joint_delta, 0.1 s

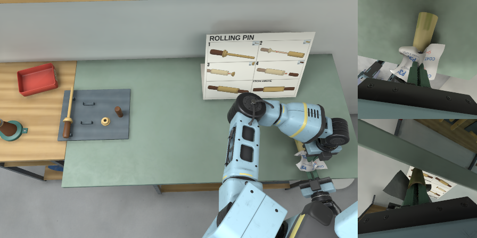R joints 22 9 -52 97 -19 -18 -4, 427 104 41, 71 68 -19, -64 52 -56, 7. L joints 88 32 -92 96 86 -78 -73, 439 114 71, -13 -14 -98, 69 -73 1, 3. Torso joints 489. Base. Camera -76 362 1097, 29 23 -93, 63 -78 0

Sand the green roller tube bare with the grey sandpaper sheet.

R507501494496498497494515 L495502498480506504477503 B500500500
